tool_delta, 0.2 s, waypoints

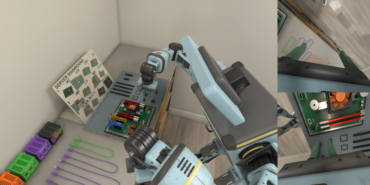R 54 854 859, 0 100 0, -95 0 32, 22. L 10 648 269, 0 100 0, 18 0 -98, 110. Base. Camera 947, 0 69 72, 100 0 0

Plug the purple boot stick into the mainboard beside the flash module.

R443512500500500500500 L500500499 B500500500
